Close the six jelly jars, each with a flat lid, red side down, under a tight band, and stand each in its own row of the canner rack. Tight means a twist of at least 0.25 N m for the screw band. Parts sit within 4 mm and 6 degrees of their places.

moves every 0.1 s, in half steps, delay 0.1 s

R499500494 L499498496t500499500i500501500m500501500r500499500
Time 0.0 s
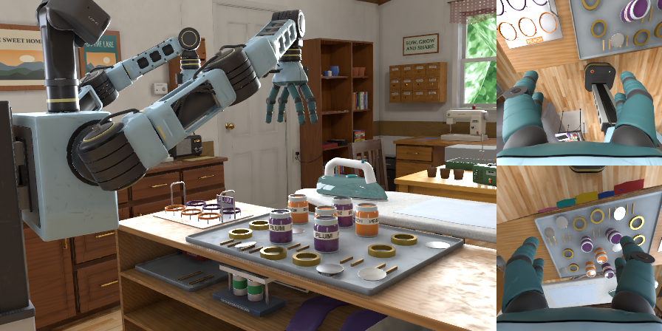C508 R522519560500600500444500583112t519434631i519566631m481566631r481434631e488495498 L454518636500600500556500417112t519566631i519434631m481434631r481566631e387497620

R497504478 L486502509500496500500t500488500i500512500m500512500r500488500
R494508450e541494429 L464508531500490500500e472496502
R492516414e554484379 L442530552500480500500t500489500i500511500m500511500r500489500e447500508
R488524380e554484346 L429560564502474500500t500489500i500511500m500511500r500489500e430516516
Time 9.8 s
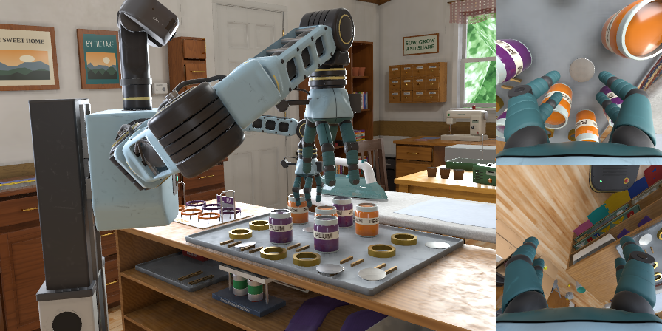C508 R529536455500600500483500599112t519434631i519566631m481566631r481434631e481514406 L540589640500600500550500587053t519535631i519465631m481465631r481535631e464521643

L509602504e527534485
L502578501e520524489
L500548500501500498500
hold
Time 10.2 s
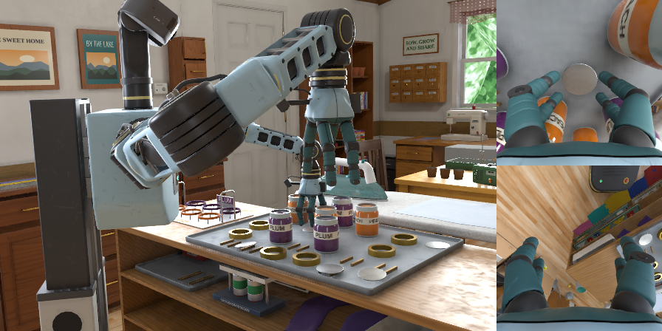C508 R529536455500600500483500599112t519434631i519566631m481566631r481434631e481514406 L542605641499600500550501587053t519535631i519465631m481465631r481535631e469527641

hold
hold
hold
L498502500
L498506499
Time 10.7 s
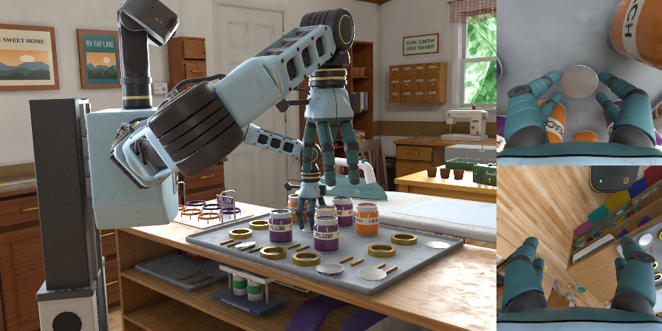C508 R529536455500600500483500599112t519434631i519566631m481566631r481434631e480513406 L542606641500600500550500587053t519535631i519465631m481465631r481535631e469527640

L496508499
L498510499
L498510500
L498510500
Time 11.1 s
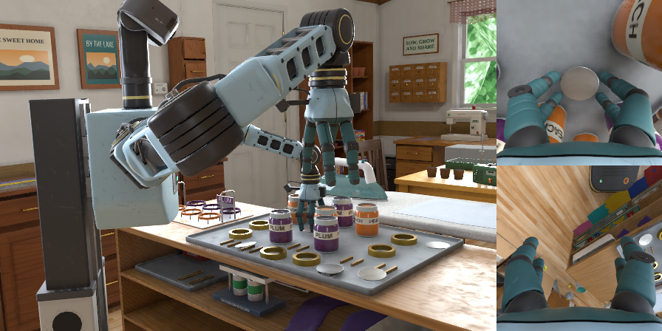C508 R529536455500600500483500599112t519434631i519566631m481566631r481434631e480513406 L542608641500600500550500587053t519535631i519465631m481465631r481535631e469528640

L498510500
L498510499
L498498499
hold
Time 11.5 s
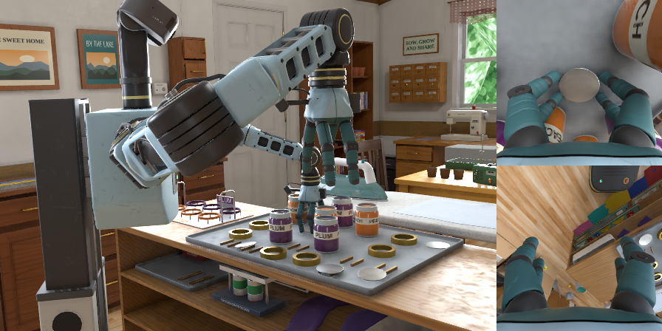C508 R529536455500600500483500599112t519434631i519566631m481566631r481434631e480513406 L542609641500600500550500587053t519535631i519466631m481466631r481535631e470529640

Li500499500m500499500
hold
hold
hold
Lt500496500i500504500m500504500r500496500
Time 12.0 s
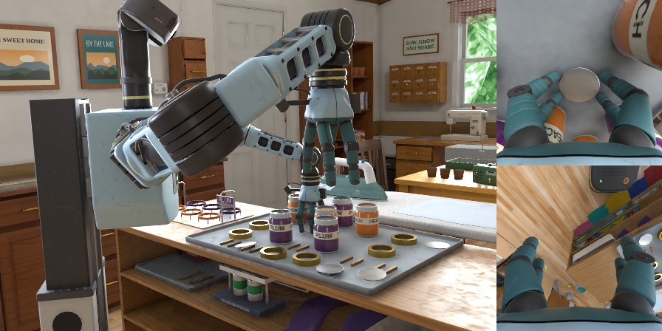C508 R529536455500600500483500599112t519434631i519566631m481566631r481434631e480513406 L542609641500600500550500587054t519535631i519465631m481465631r481535631e469529640

L498500500t500495500i500505500m500505500r500495500
Lt500495500i500505500m500505500r500495500
Lt500495500i500505500m500505500r500495500
Lt500495500i500505500m500500499r500500499
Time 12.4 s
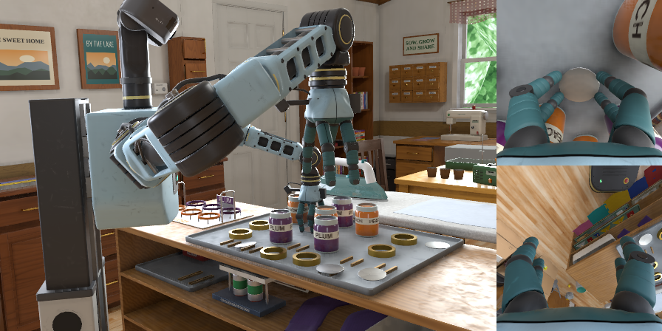C508 R529536455500600500483500599112t519434631i519566631m481566631r481434631e480513406 L542609641500600500550500587046t519531631i519469631m481468631r481532631e469529640

Lt500495500i500505500m500499500
Lt500495500i500505500m500499500r500501500
Lt500495500i500505500
Lt500495500i500506500
Lt500495500
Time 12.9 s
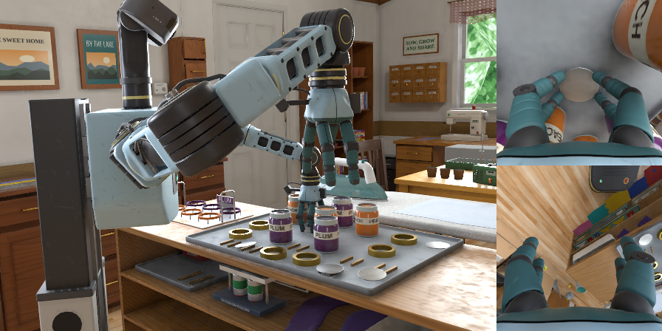C508 R529536455500600500483500599112t519434631i519566631m481566631r481434631e480513406 L542609641500600500550500587035t519525631i519473632m481467631r481533631e469529640

Lt500499500i500506500
Li500506500
Li500507500
Li500507499
Li500508499
Lt500497499i500506498m500503499r500497499
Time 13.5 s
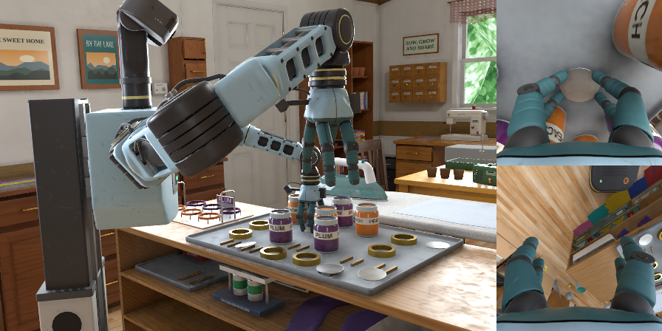C508 R529536455500600500483500599112t519434631i519566631m481566631r481434631e480513406 L542608641500600500550500587032t519525632i519476632m481467631r481533631e470529640

Lt500493498i500511497m500508499r500492499
Lt500490497i500515495m500513498r500487498
Lt500489497i500517495m500513498r500487498
hold
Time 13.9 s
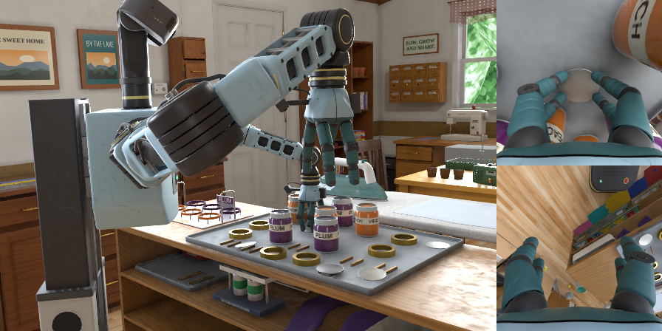C508 R529536455500600500483500599112t519434631i519566631m481566631r481434631e481513406 L542609641500600500550500587031t519524631i519477632m481472630r481529631e470529640

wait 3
L498484500
L498458500
L498416500500492500500
L497382503500482500500
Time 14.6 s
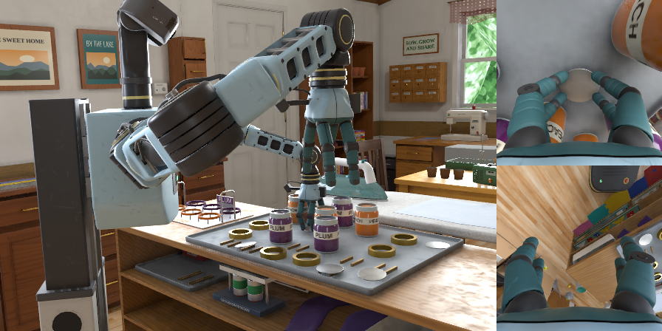C508 R529536455500600500483500599112t519434631i519566631m481566631r481434631e480513406 L542607641500600500550500587030t519524631i519477632m481472631r481529631e469528641

L495366515500450500500e485452506
L491368533500416500500
L489384558500388500500
L484402582498376500500
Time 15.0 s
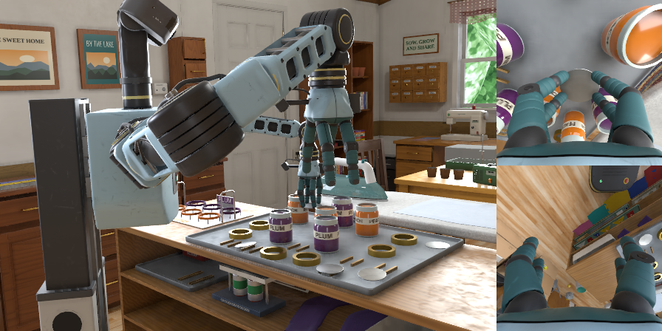C508 R529536455500600500483500599112t519434631i519566631m481566631r481434631e480513406 L542587643501600500529499596030t519524631i519477632m481472631r481529631e465521642

L481428603498372500500
L480450616498372500500e508484492
L479470612500384502500e518492488
L482484599500400502500e525498484
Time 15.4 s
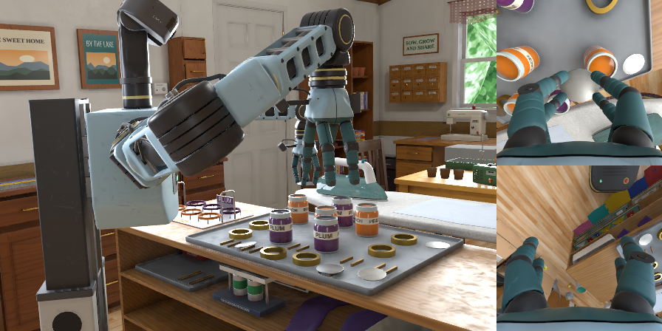C508 R529536455500600500483500599112t519434631i519566631m481566631r481434631e480513406 L540574658501600499459501591030t519524631i519478632m481472631r481529631e464518643

L487492567502432501500
L492498535
hold
hold
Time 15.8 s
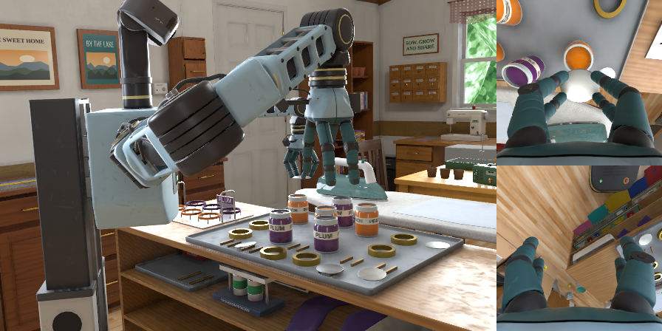C508 R529536455500600500483500599112t519434631i519566631m481566631r481434631e480513406 L537572671500600499423500564030t519524631i519478632m481472631r481529631e467517641

hold
hold
L487520478
L476542460
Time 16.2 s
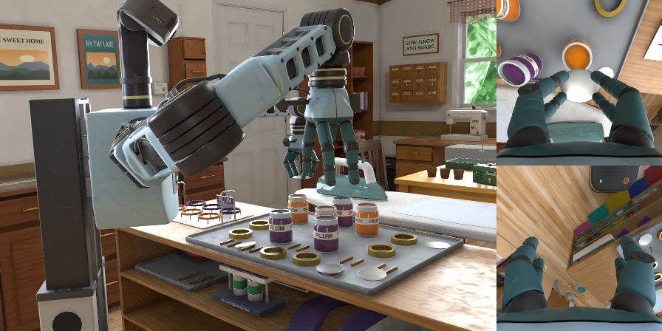C508 R529536455500600500483500599112t519434631i519566631m481566631r481434631e480513406 L537572672500600500422500563030t519524631i519478632m481472631r481529631e467517641

L471566455
L476574467
L485562481
L494542491
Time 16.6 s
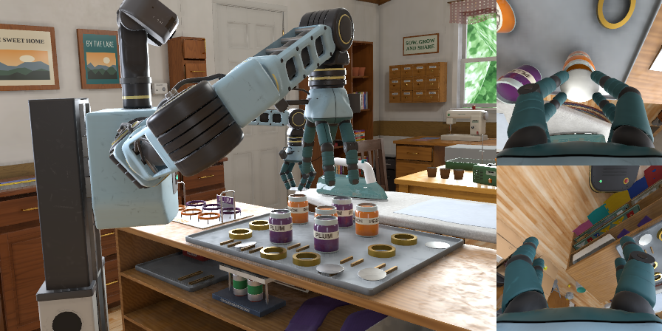C508 R529536455500600500483500599112t519434631i519566631m481566631r481434631e480513406 L534582666500600501422499563030t519524631i519478632m481472631r481529631e460520645

hold
L497506497500500498500
hold
hold
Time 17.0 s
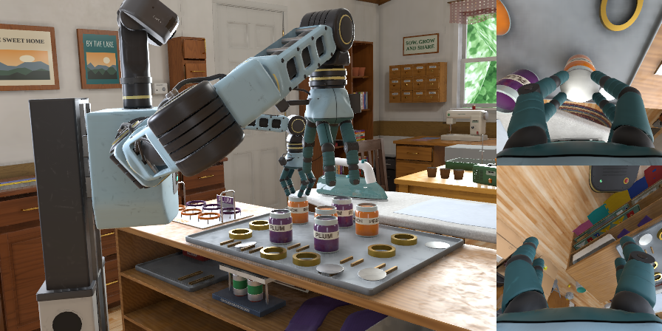C508 R529536455500600500483500599112t519434631i519566631m481566631r481434631e480513406 L534586665500600500422500563030t519524631i519478632m481472631r481529631e460522645

L498500500
hold
Lt499493498i500513496m500508498r500491498
Lt499503500i500500499m500499500r500499500
Lt499514500i500486499m500490500r500509500
Lt500518500i500481499m500486500r500512500
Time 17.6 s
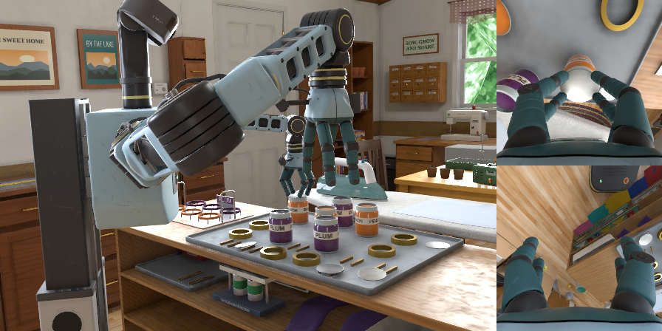C508 R529536455500600500483500599112t519434631i519566631m481566631r481434631e480513406 L533586665501600500422500563030t519524631i519478632m481472631r481529631e459522645

Lt500516500i500480499m500486500r500514500
Lt500508500i500489500m500492500
Lt500502500r500504500
hold
